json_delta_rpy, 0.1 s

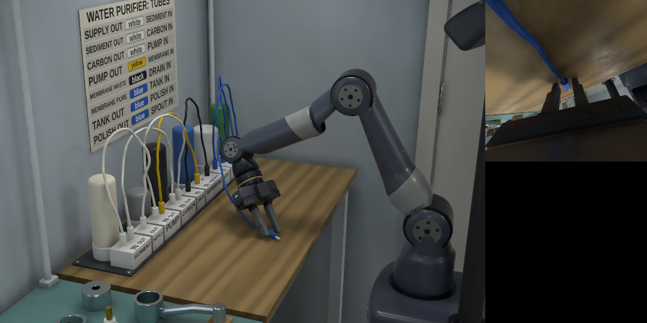R 427 112 816, -54 35 -77, -54 -84 0, 25. Base. Camera -53 1498 1526, 35 -87 -34, -93 -37 0

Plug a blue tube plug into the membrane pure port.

{"arm": {"position": {"x": 0.0, "y": -0.3, "z": 0.0}, "grip": 0.00}}
